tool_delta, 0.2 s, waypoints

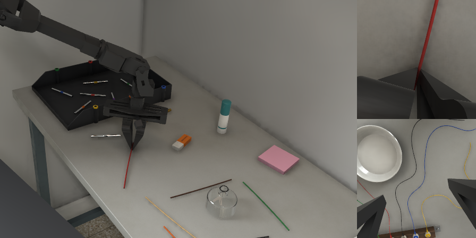R 480 456 146, -6 100 0, -68 -4 73, 66. L -54 652 851, -4 99 -11, -100 -3 7, 1. Camera 665, 5 55 83, 100 -9 0

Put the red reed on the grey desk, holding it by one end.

R500500500500500500500 L500500499500498500517
